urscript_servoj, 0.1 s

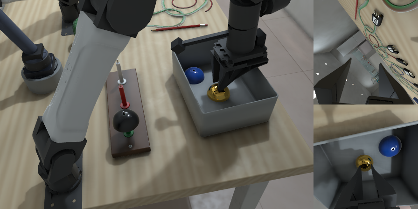R joints 22 36 75 67 93 18, 418 -147 37, 4 -4 -100, -8 100 -4, 27. L joints -41 -71 166 22 44 22, 270 306 110, 94 -13 -32, -11 76 -64, 75. Camera 228 -590 498, 6 66 -75, 98 -17 -7
servoj([0.3918, 0.6358, 1.3155, 1.1702, 1.6198, 0.3104]) # right
rq_move(162) # right
servoj([-0.7169, -1.2414, 2.8964, 0.3900, 0.7763, 0.3868]) # left
rq_move(0) # left

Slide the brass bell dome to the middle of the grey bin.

servoj([0.3918, 0.6365, 1.3132, 1.1712, 1.6154, 0.3104]) # right
rq_move(155) # right
